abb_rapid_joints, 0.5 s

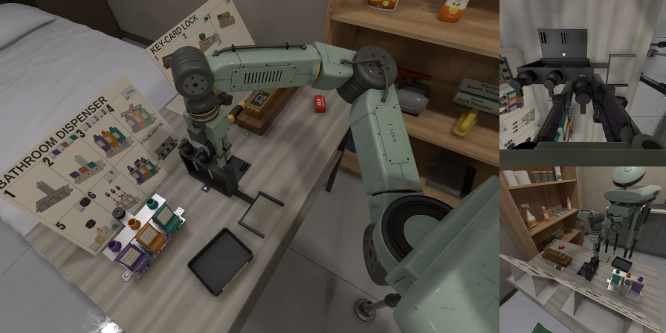R joints 39 109 -71 103 114 -103 -39, 657 127 962, 0 0 -100, -94 -33 0, 29. Torso joints 566. Base. Camera 258 271 1509, 48 -28 -83, -61 -79 -9
MoveAbsJ [39.3,108.9,-70.9,103.1,113.7,-103.2,-39.4], vmax, fine, tool0;
g_MoveTo 28.9;
Set_torso [565.8];
Set_base [0.0,0.0,0.0];

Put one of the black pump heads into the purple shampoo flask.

MoveAbsJ [32.2,115.4,-66.7,92.0,118.2,-110.4,-45.5], vmax, fine, tool0;
g_MoveTo 23.5;
Set_base [0.0,-0.2,0.0];
